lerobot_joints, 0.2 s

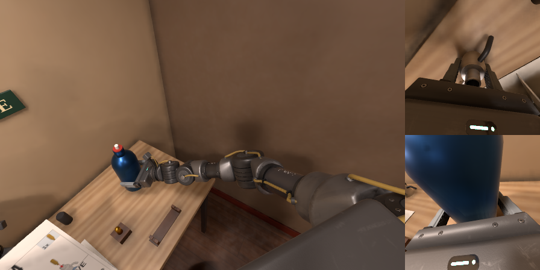R joints 49 9 -89 59 6 3 -124, 638 95 74, 52 79 -31, 84 -55 0, 96. L joints 70 58 -105 87 -57 -8 -80, 451 474 27, 0 -1 -100, -29 -96 1, 51. Torso joints 784. Base. Camera 125 -31 741, 65 -27 -71, -39 -92 0
{"right_j1.pos": 48.7, "right_j2.pos": 8.8, "right_j3.pos": -89.3, "right_j4.pos": 58.7, "right_j5.pos": 5.6, "right_j6.pos": 3.2, "right_j7.pos": -123.5, "right_grip.pos": 87, "left_j1.pos": 69.5, "left_j2.pos": 57.9, "left_j3.pos": -104.9, "left_j4.pos": 86.5, "left_j5.pos": -57.1, "left_j6.pos": -8.4, "left_j7.pos": -79.6, "left_grip.pos": 47, "t1.pos": 783.6, "forward.pos": 0.0, "left.pos": 0.0, "turn_left.pos": 0.0}

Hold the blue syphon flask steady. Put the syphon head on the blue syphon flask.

{"right_j1.pos": 48.7, "right_j2.pos": 8.8, "right_j3.pos": -89.3, "right_j4.pos": 58.9, "right_j5.pos": 5.7, "right_j6.pos": 3.1, "right_j7.pos": -123.5, "right_grip.pos": 78, "left_j1.pos": 70.8, "left_j2.pos": 58.8, "left_j3.pos": -104.6, "left_j4.pos": 88.1, "left_j5.pos": -58.6, "left_j6.pos": -8.5, "left_j7.pos": -78.8, "left_grip.pos": 38, "t1.pos": 783.9, "forward.pos": 0.2, "left.pos": 0.0, "turn_left.pos": 0.0}
